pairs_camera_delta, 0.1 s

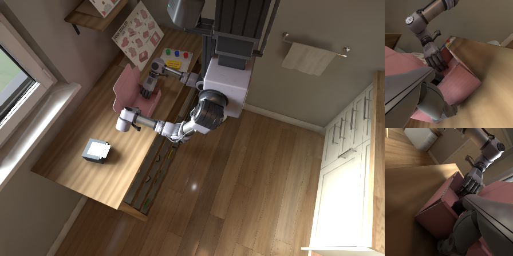R -292 -235 1565, -27 43 86, -33 80 -50, 50, tips 15 14 124, 23 80 125, 5 79 125, -14 80 122, -35 80 110. L -362 -67 1471, -16 23 96, -30 91 -27, 33, tips 15 -29 124, 23 -77 126, 5 -77 125, -13 -73 122, -32 -68 110. Base. Camera 1286, -2 -47 -88

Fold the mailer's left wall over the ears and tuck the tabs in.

R: position x=+3 y=+9 z=+10 rotation rx=+0.1 ry=+0.3 rz=-0.3 grip=-15 thumb thumb_x=+2 thumb_y=+6 thumb_z=+0 index index_x=+0 index_y=-1 index_z=+0 middle middle_x=+0 middle_y=+1 middle_z=+0 ring ring_x=+0 ring_y=+1 ring_z=+0 little little_x=+0 little_y=+1 little_z=+0 | L: position x=+0 y=+4 z=-2 rotation rx=+0.4 ry=-0.1 rz=+0.1 grip=-3 thumb thumb_x=+0 thumb_y=-3 thumb_z=+0 index index_x=+0 index_y=+1 index_z=+0 middle middle_x=+0 middle_y=+0 middle_z=+0 ring ring_x=+0 ring_y=+2 ring_z=+0 little little_x=+0 little_y=+1 little_z=+0
